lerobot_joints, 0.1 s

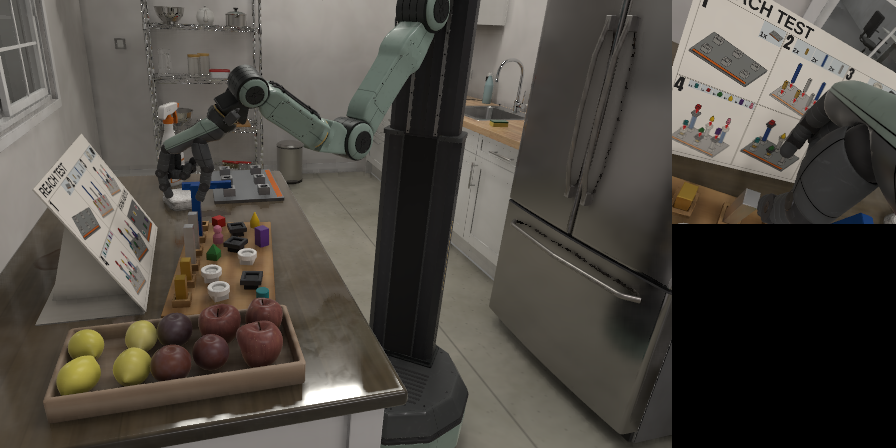R joints 22 34 88 -23 -88 41, 697 -320 1107, 12 -1 -99, 39 -92 5, 28, tips 20 23 149, 20 90 150, 8 52 90, -13 48 79. Torso joints 781. Base. Camera 1481 362 1462, -85 -36 -39, -40 91 4
{"j1.pos": 22.0, "j2.pos": 33.6, "j3.pos": 88.4, "j4.pos": -23.4, "j5.pos": -88.3, "j6.pos": 40.7, "grip.pos": 25, "thumb_x.pos": 19.6, "thumb_y.pos": 23.3, "thumb_z.pos": 149.0, "index_x.pos": 19.8, "index_y.pos": 89.6, "index_z.pos": 150.1, "middle_x.pos": 8.2, "middle_y.pos": 52.2, "middle_z.pos": 89.7, "ring_x.pos": -13.4, "ring_y.pos": 48.4, "ring_z.pos": 79.5, "t1.pos": 780.7, "forward.pos": 0.0, "left.pos": 0.0, "turn_left.pos": 0.0}

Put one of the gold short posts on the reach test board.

{"j1.pos": 19.4, "j2.pos": 36.2, "j3.pos": 78.6, "j4.pos": -23.0, "j5.pos": -83.2, "j6.pos": 39.5, "grip.pos": 25, "thumb_x.pos": 19.7, "thumb_y.pos": 23.0, "thumb_z.pos": 149.0, "index_x.pos": 19.8, "index_y.pos": 89.8, "index_z.pos": 150.1, "middle_x.pos": 8.2, "middle_y.pos": 53.0, "middle_z.pos": 88.9, "ring_x.pos": -13.3, "ring_y.pos": 48.4, "ring_z.pos": 79.6, "t1.pos": 780.7, "forward.pos": 0.0, "left.pos": 0.0, "turn_left.pos": 0.0}
